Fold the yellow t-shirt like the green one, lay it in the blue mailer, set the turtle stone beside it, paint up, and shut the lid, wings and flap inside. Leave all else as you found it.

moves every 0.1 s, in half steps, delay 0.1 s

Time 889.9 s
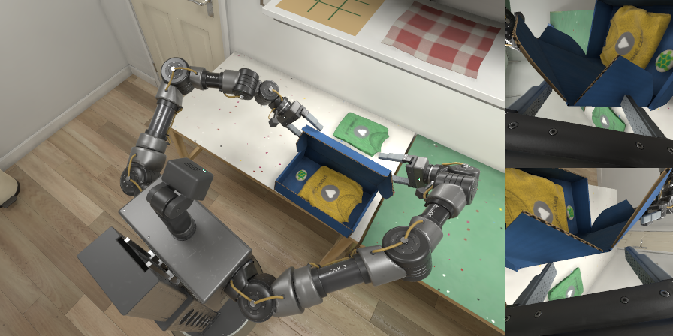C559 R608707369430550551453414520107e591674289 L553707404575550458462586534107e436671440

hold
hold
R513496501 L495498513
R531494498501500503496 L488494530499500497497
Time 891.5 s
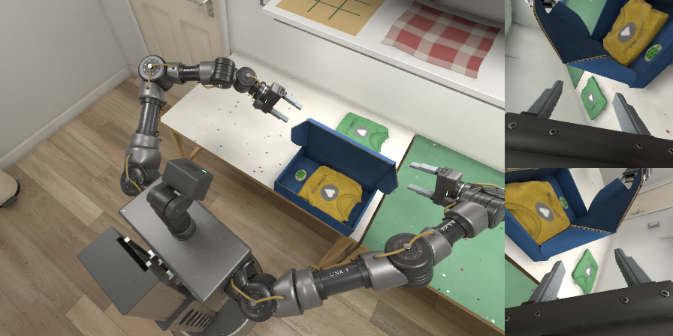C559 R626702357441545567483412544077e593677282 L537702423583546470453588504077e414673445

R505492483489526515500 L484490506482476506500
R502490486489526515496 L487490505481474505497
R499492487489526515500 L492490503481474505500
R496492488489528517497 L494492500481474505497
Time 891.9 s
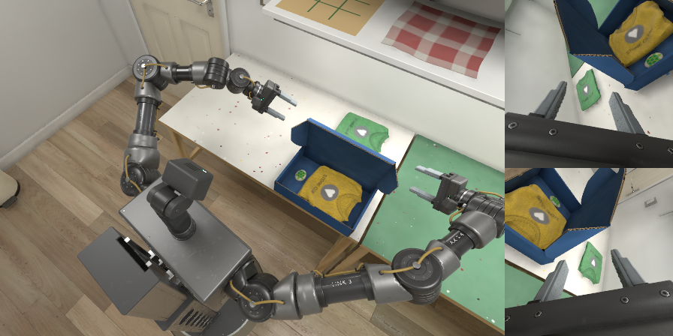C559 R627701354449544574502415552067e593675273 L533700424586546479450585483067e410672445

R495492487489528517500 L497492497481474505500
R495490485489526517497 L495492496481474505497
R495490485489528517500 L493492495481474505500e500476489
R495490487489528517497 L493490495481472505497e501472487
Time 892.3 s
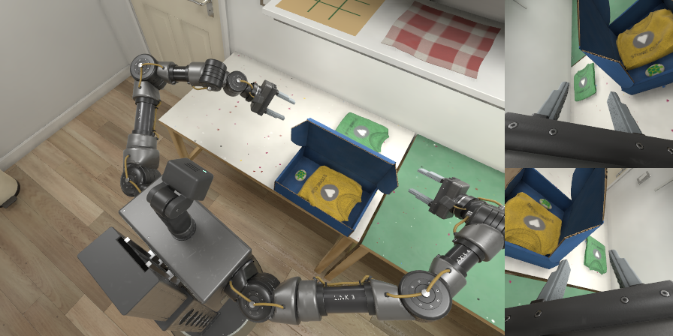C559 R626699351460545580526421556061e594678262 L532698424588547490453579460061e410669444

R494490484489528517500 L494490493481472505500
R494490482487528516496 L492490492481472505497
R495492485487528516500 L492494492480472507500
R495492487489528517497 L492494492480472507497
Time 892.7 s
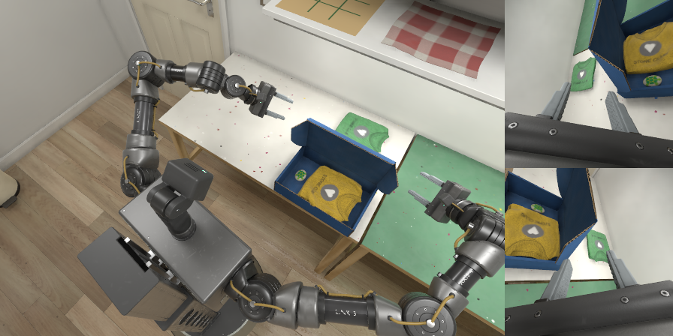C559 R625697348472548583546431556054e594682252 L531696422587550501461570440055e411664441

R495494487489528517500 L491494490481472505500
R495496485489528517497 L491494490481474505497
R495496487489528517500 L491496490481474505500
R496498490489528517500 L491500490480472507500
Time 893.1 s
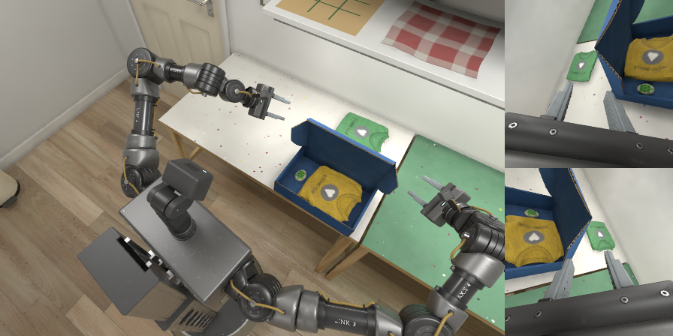C559 R624696345483552584565442550048e593685246 L529695420584553510472559424049e414659438

R496498490489528517500 L491500490480472507500
R495500491489526517500 L494502489481474505500
R492500492489526517500 L496502488481474505500e519468475
R491500496489526515500 L496502488481474505497
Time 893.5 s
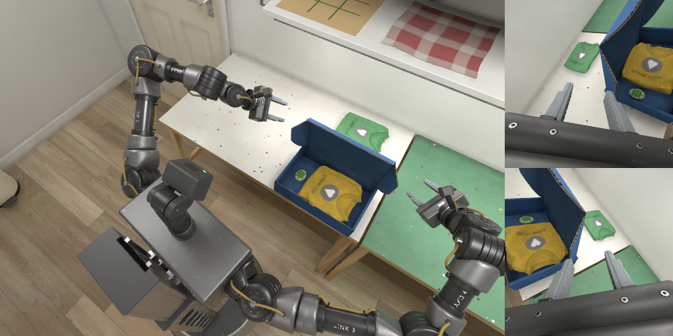C559 R623696343491557582578453541048e593685244 L528695418580558517484548414049e418653434

R489502495489526515500 L497500486482476506500
R486502496489526515497 L501502483482476506500
R486500498489524515500 L502502484482476506500
R485500500490522513500 L503502482483476504500
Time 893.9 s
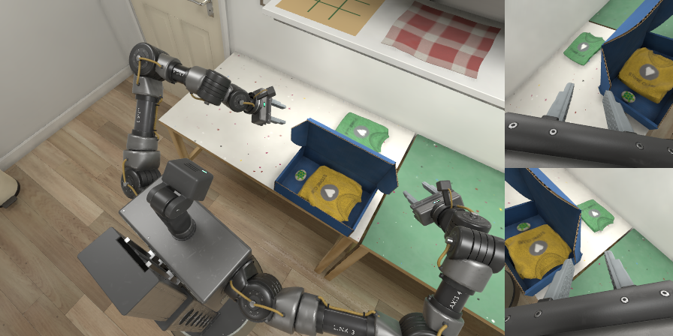C559 R620696342501563578590467526045e592684243 L528696415573564523500534406046e424647428

R482502501490522513500e496482500 L503502482483478504500
R482502501490522513500e492474499 L505502483485480505500
R482500501490522513500e491472501 L505502483485480505500
R482500501493520512500e492474503 L506502481485480505500
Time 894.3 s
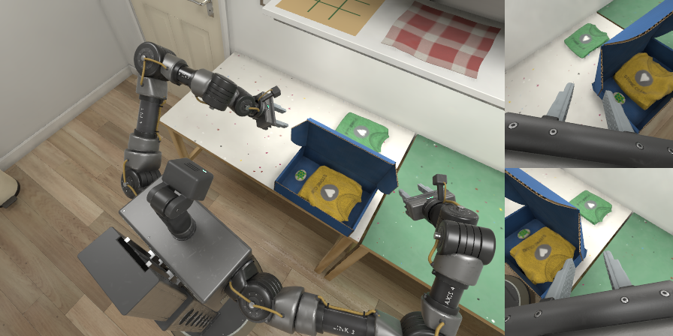C559 R618696342506568573596476515045e591679243 L529696412568568526512525404046e430644423

R481500503493518512500e492472503 L505502483486482503500
R484500502492518510500e491472505 L505502483488482504500
R486500503492516510500e492474508 L504502484488484504500
R486502503494516510500e494478508 L504502484490484504500
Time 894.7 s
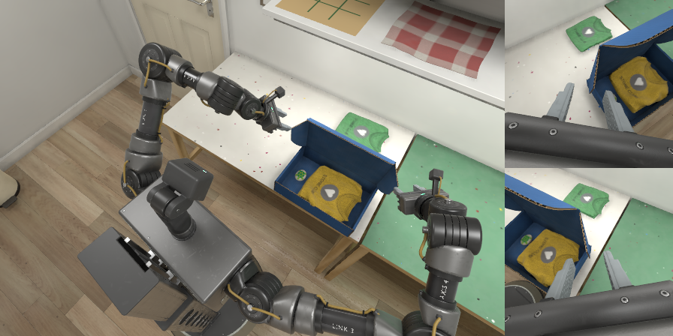C559 R614697343510572568599484503045e589674244 L530697408563573528525516404046e435641419

R486502503494514508500e494480508 L506502485490486502500
R488502502495512507500e494482508 L505502487492488503500
R493500501496508505500 L503500493
L499500497498498499500
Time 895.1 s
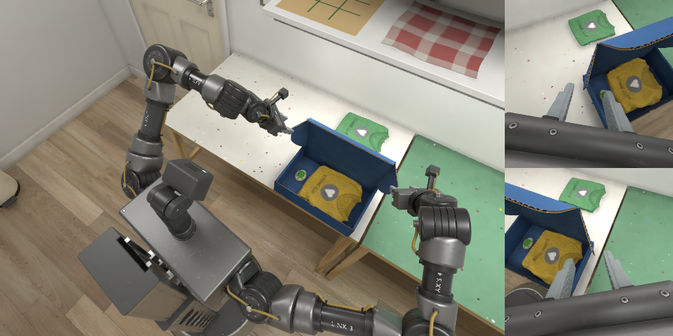C559 R612697343512576564599490493045e588671246 L531697405558576529534510406046e438640416

L498500499
hold
hold
hold
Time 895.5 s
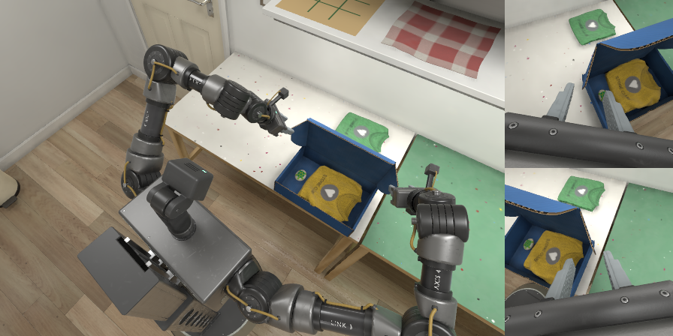C559 R612697343512576564599490493045e588670246 L531697405559576529534509406046e438640416

hold
R499500502 L501500503
R502500505 L503500503 B498500500
R504498506 L504500506 B496500500
R506498507 L506500507 B495500499
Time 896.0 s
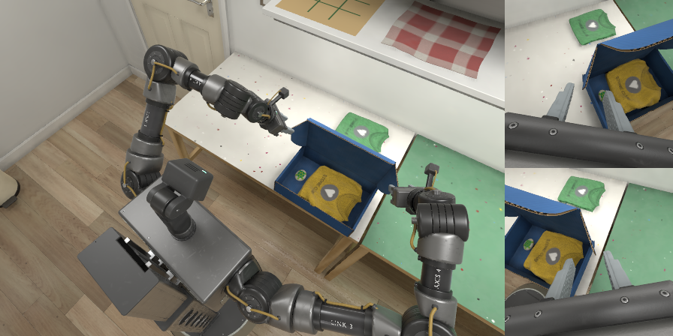C559 R611697344512576564599490493045e588670246 L531697405559576529534509406046e438640416

R507498505 L508498508 B494500498
R511500509 L513500510 B493500498
R512500512 L514500512 B492500498
R514500514 L514500514 B490500498
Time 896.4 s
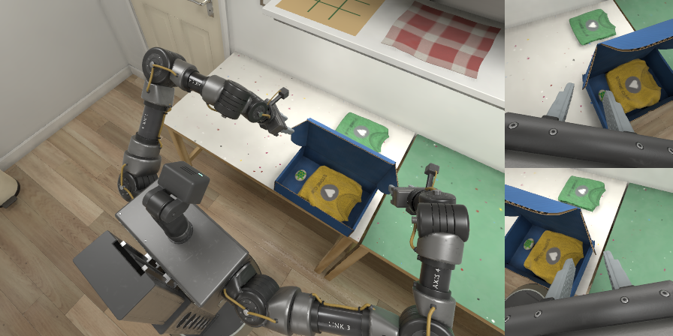C559 R612697344512576564599490493045e586670246 L531697405559576529534509406046e437641414

R515500517 L513500516 B489500499
R515498517 L515500517 B488500498
R518498518 L518500518 B487500498
R520500519 L519500521e509502499 B486500498
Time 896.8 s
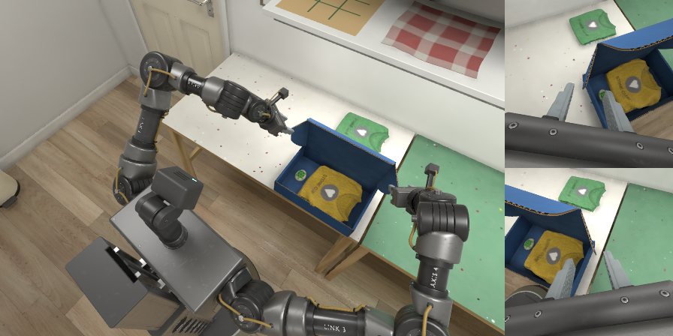C559 R612697344512576564599490494045e583669247 L531697405558576529534509406046e435643411

R521500522 L521498522 B486500498
R519498523 L520498524500500500500 B485500497
R522500524 L522500524 B484500498
R522500524 L522500524 B484500498
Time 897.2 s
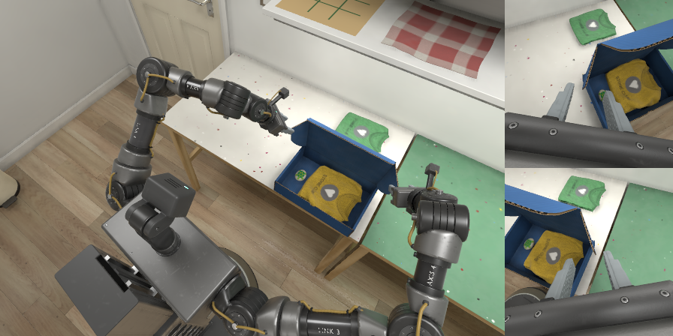C559 R611697344511576564599490494045e580667248 L531697405558576529534509406046e433644406

R522498524 L522500524 B484500497
R522500524 L524500525 B483500497
R524500525 L524500525 B483500497
R523500527 L524498525 B483500497
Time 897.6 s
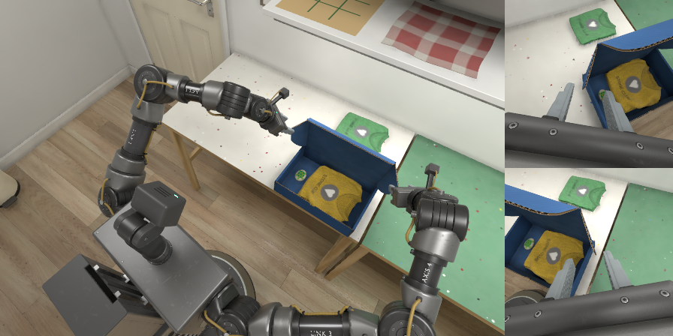C559 R612697344511576564599490494045e575666249 L531697405558576529534509406046e432646401

R523498527 L522498526 B483500497
R522500526 L522500526 B484500497
R522500526 L522500526 B484501498
R522500524 L522500526 B484501498
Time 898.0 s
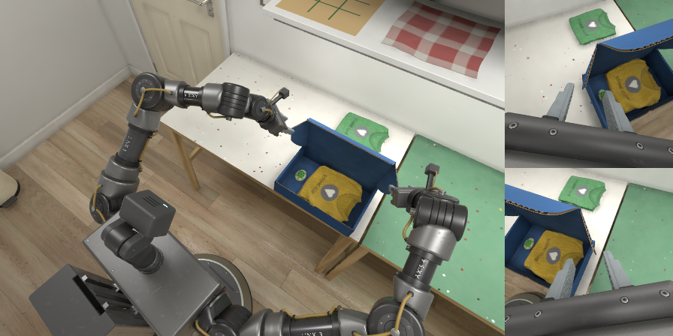C559 R612697343512576564599490494045e569665252 L531697405558576529534509406046e430648395

R522498524 L520500524e514504493 B485501499
R520498526 L519500523 B486501499
R517500527 L516498524 B486501500
R518502525 L514500523 B486500501
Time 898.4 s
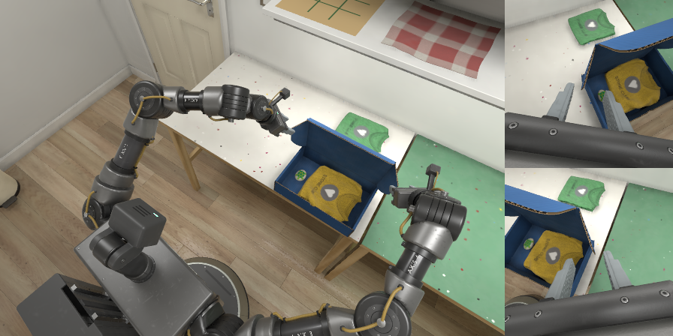C559 R612697343512576564599490493045e563664255 L531697405558576528534509406046e430650389

R514498523 L513498521 B488500501
R513498521 L514500519 B489500501
R515500515 L515500515 B490500500
R517502511 L514502512 B491500501
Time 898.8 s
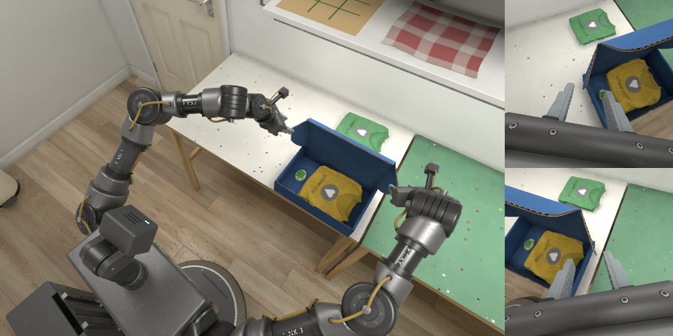C559 R611697344512576564599490493045e558663260 L531697405558576528534509406046e429651385

R513500510e492496520 L511500511 B492500500
R509498510 L509500510 B494500501
R505498509 L508498508 B495500501
R502500510 L503500508 B496500501
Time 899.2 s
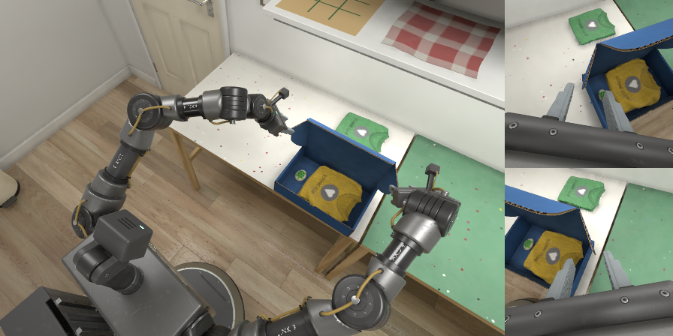C559 R612697344512576564599490493045e555663262 L531697405559576528534509406046e429652382

R501500507 L501500507
R502498501 L502498501
L503500499
hold
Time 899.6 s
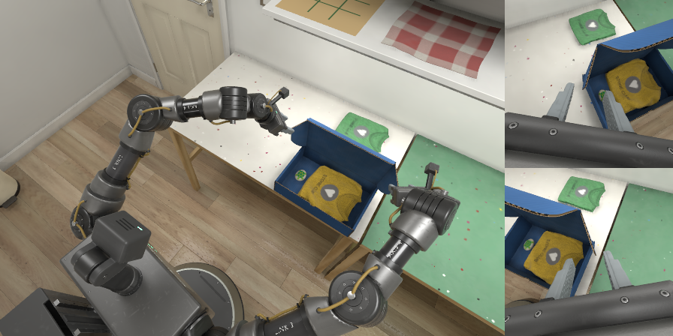C559 R612697344512576564599490493045e554663263 L531697405558576529534509406046e429652381

R499500502 L497500501
R498500499 L497500501
hold
hold
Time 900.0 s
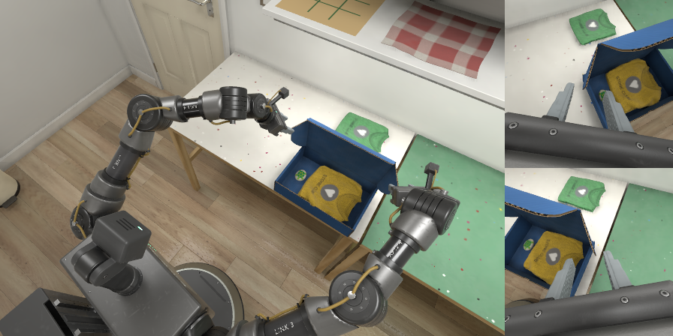C559 R612697344512576564599490493045e554663263 L531697406558576529534509406046e429652381

L501498498
R500498500
hold
hold
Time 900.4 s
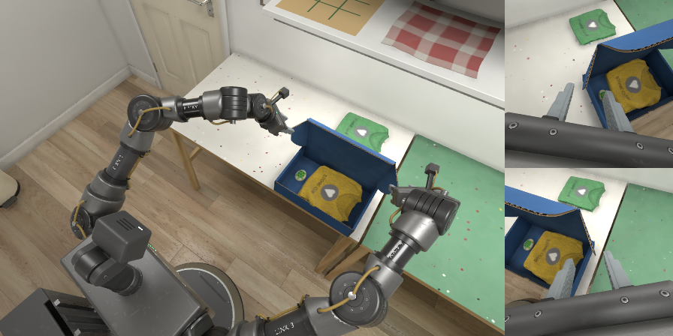C559 R612697344512576564599490493045e554663263 L531697405558576529534509406046e429652381

R503504503500498500497 L503504503500502500497
R505508509500496500496 L507510505500502500495
R507514514498494499500 L508514508500502500500
R506514516498492499500 L510516508500504500500
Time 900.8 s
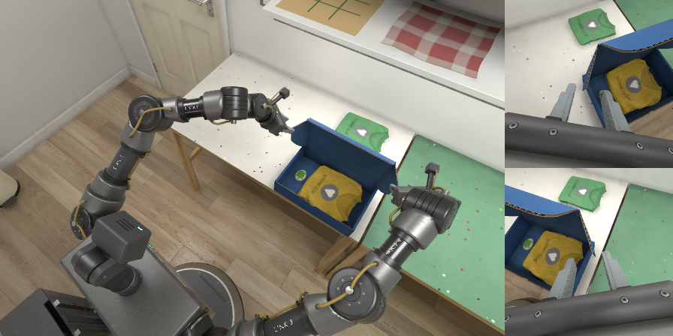C559 R613699346510576564599490497041e553664267 L532699407559576528533509406041e430654382

R508516516500492500500 L511518509501506503500
R508516516500492500495 L512518507501504503494
R508518516498492499500 L515520506500504500500
R508520518498494499495 L514520508500502500496
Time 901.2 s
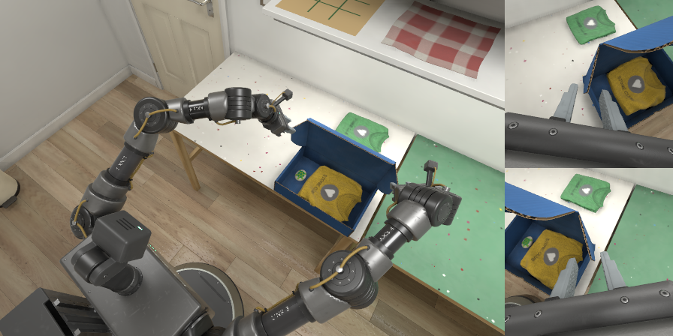C559 R614702349506577564599490503031e551667275 L535703408559576526529510405031e433657382

R505520519 L513522510
R505522519501498498497 L514520508500500500496
R504520517 L515520506
R501520518500500500496 L515518506500500500497
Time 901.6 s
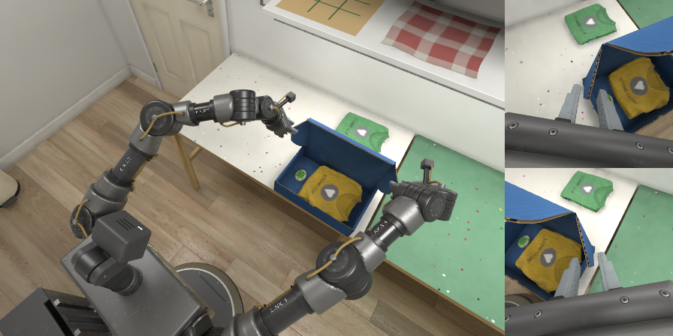C559 R615706353506577564599489504028e551671279 L538707410559577526529510405027e436660382

R499518517 L513516505
R498516514 L513516505
R499516513 L512514503
R498514510 L510510502
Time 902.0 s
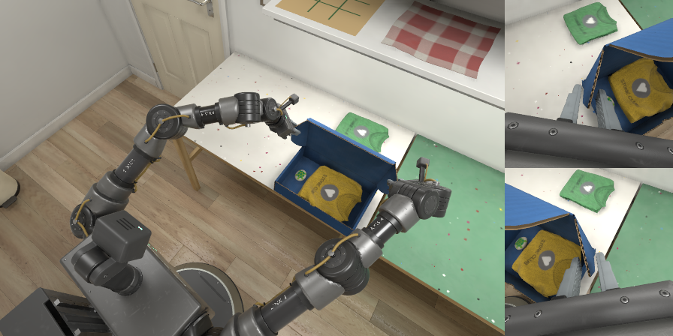C559 R615711356506577563599490504024e551674282 L541710411559577526529510405024e439663381

R500508506 L506506500
R499500502502500501497 L502502501500500500497
hold
L497500501500500500477
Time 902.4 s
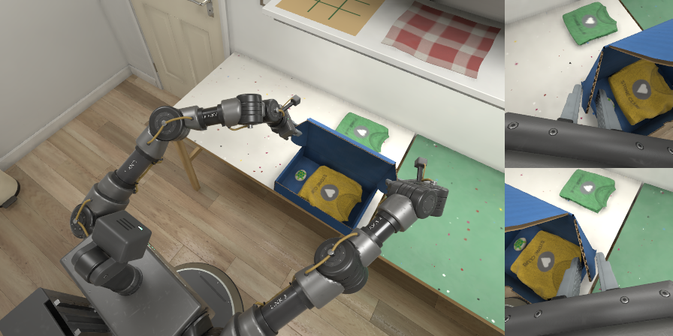C559 R615711357505577564599490504021e551675282 L541711411559577526529510405021e440664380

R500500500498500499479
L500500500
hold
hold
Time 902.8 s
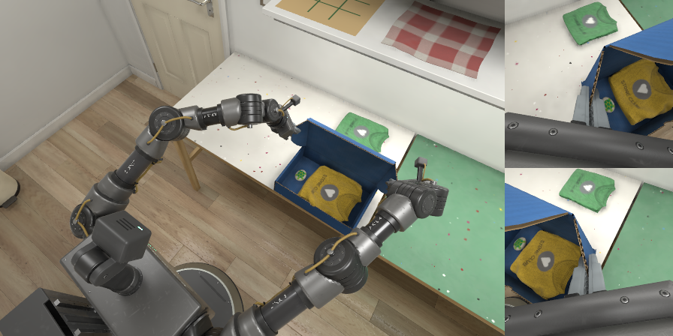C559 R615711357506577563599490504003e551675283 L541711411559577526529510405002e440664381

hold
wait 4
R498500499503504499500 L502500496501496498500
R496500498504508500500 L500502494501494498500
R494500500504510502500 L500502494501490498500
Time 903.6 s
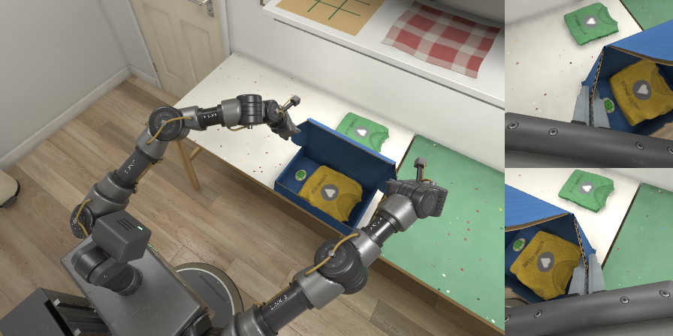C559 R615711357508576564599489500003e552674281 L541711411559576528532510406002e440663381

R494502500504510502500e511498479 L500502494499490497500
R492506499504512502500 L499502493500488496500
R490504498504512502500e526510452 L499502491500488496500
R489506495504514502500e531520446 L499502491500488496500
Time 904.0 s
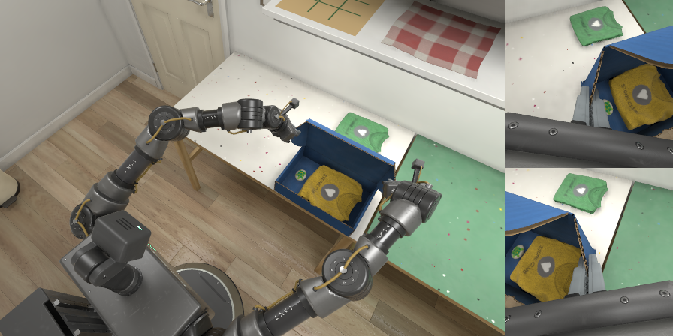C559 R613712356514575565599490491003e555674274 L541712409558574534541510409003e440663380

R490504494506514500500e535528443 L500502489502486496500
R490504494506514500500 L500502489502486494500
R489502495508514501500 L500502489500484494500
R486502496508516501500 L500504489500484494500
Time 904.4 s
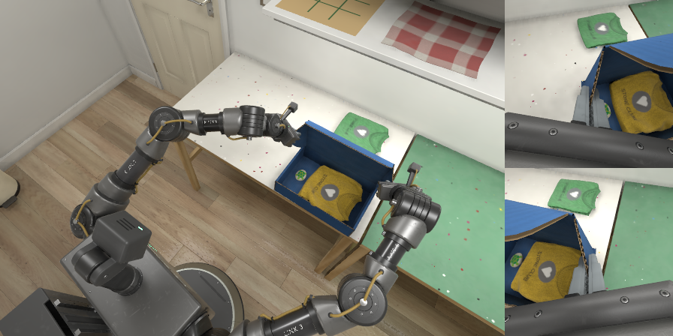C559 R612712355521572566597490479003e561679263 L541712407557571541550509414003e440663379

R486504496508518501500 L498504488500484494500
R488504497509518499500 L499504487500484494500
R488504497509516499500 L499504487500484494500e511496483
R488504497511516500500 L499504487501484492500
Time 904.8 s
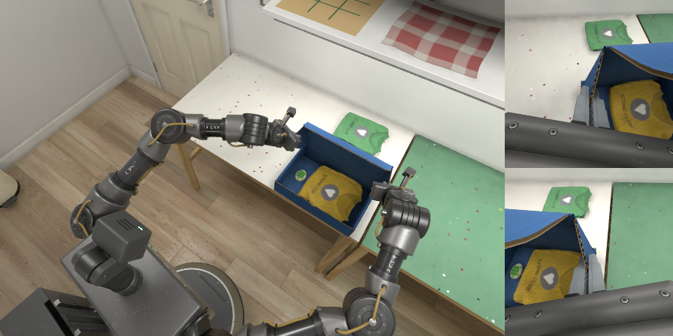C559 R609713354530569566594492466003e564684256 L541713405555568549561507421002e442663377

R489504495511516500500 L499504487503484493500
R488504497509516499500 L498506488501484492500
R488504497509516499500 L500506489501484492500
R488506497509516499500 L500506489501484492500
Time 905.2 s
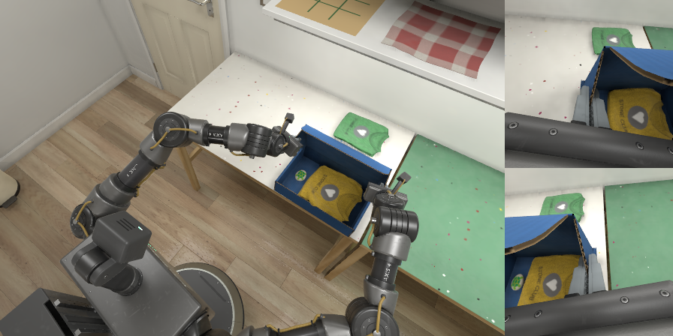C559 R607714354538565566589494454003e566687252 L541714403552564556570505429002e445664374

R488504497511516500500 L498504488501484492500
R488504497508514501500 L498506488501486492500
R490504498508514501500 L499506491500488494500
R490504498509514499500 L499506491500488494500
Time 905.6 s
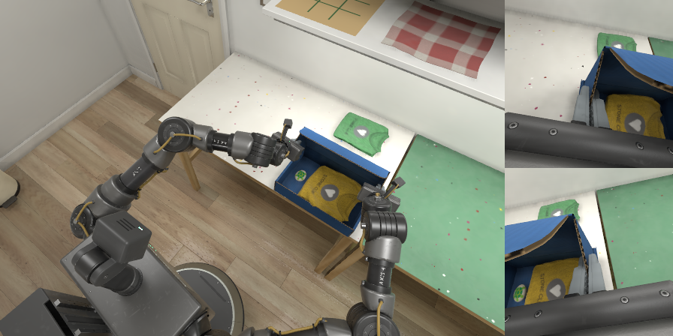C559 R605715353545561565583498444003e567690250 L541715400549560562578501437002e448665370

R492504499509512499500 L499506491501488492500
R492504499508510501500 L500506494500488494500
R494504500506510500500 L500504494500490494500e513516495
R494504500506510500500 L500504494500492494500e516526502
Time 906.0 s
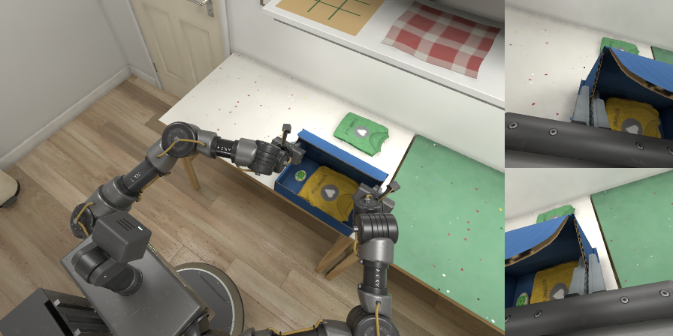C559 R603716353551557564577502437003e567692249 L541716399547557568583498445003e451667368

R494504500504508500500 L500504496500492496500e513530505
R496502500
R497500501502502501500
L500502500500500500500
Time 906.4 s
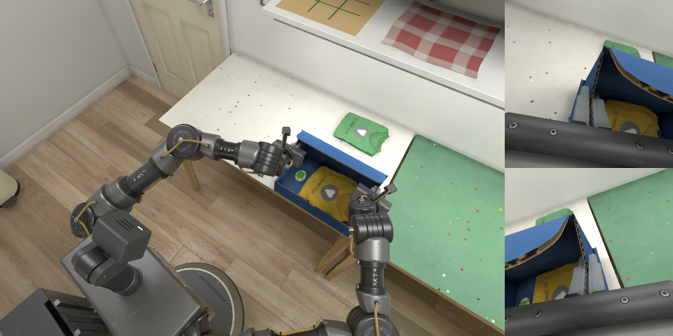C559 R603717352553556564575503435003e567692249 L541717398546556569585497447002e453671369

hold
hold
R505500504 L503500503
R508500508 L508500508
R511500511 L511502511
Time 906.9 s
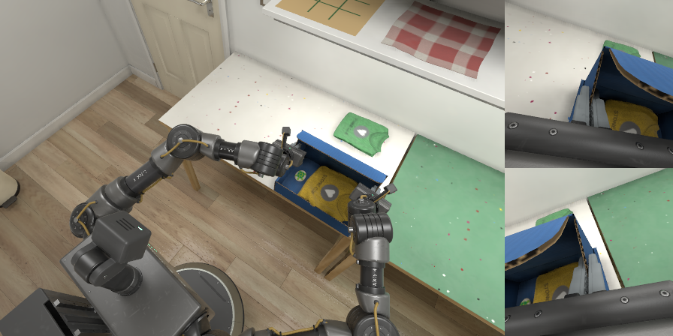C559 R603716353553556564575504434003e567692249 L541716399546556569585497447002e453671368

R512502512501500498500 L512502512
R514502512501498498500 L514502512501500498500
R514502512 L514502512
R515502515503500499500 L515504515503500499500
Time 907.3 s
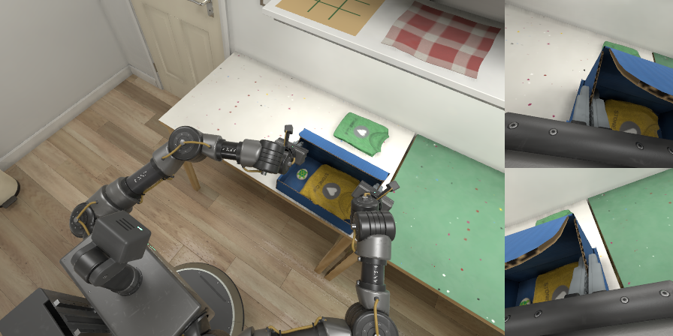C559 R606717355552556564576503435003e567693251 L544717401546556569585497447002e454672367

R517504516503500499500 L517504516503500497500
R517504516503498497500 L517506516503498497500
R517504516 L518506514503498497500
R517504516503498497500 L518506514506500496500
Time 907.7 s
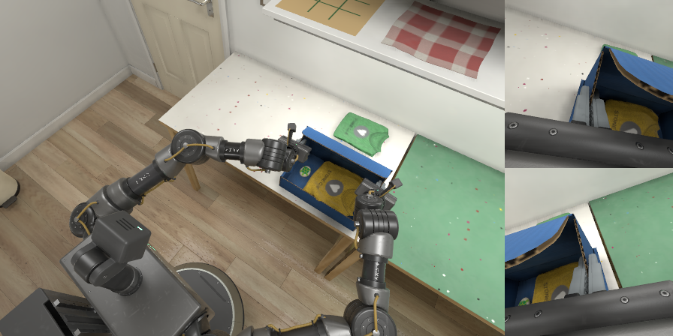C559 R609717358553554566577503436003e567694253 L547717404546554571585496447002e456675366

R519506517503498497500 L519508517506500496500
R519506517506498496500 L518510514509500495500
R519508517506500496500 L513510510509500495500e507524505
R511508509506500496500 L506512502509500495500e498522514
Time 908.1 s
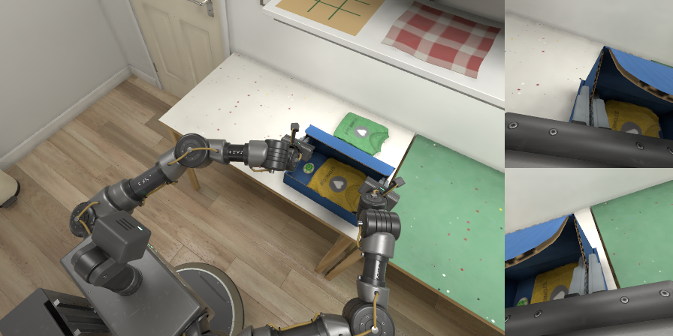C559 R613719362553550569578503437003e567697254 L550719407547549573585497447003e458678365

R502508501507500494500 L499512497508500492500e496518520
R494510493507500494500 L494512493508500492500e494514519
R493510491507500494500 L495512491507500494500e496516516
R493512491507500494500 L495514491507500494500e498520516
